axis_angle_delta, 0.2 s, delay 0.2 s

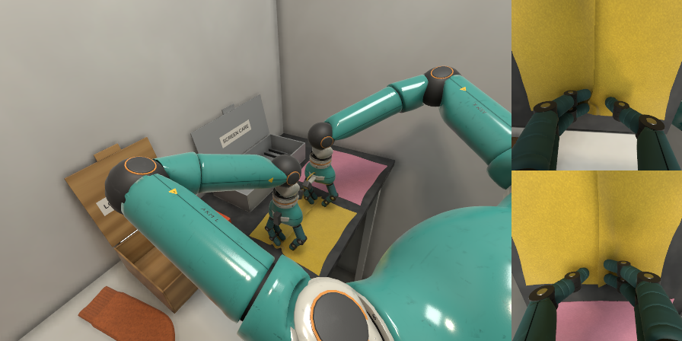R 495 -54 817, 4 -2 -100, 88 47 2, 20, tips 0 -20 145, 12 18 147, -12 18 147. L 404 117 818, 1 4 -100, -88 -47 -2, 21, tips 0 21 146, 12 -17 147, -12 -18 147. Base. Camera -17 327 1392, 77 -28 -57, -41 -91 -11

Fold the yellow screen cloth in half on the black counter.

right position: 0.0 -0.1 -0.3; rotation: -0.80 0.60 -0.01 0.2; gripper: 1.0; thumb: 0.0 0.2 0.0; index: 0.0 -0.8 0.0; middle: 0.0 -0.8 0.0
left position: 0.1 0.1 -0.3; rotation: 0.95 -0.30 0.10 0.3; gripper: 0.5; thumb: 0.0 -0.9 -0.1; index: 0.0 0.7 0.0; middle: 0.0 0.7 0.0
base: 0.0 0.0 0.0
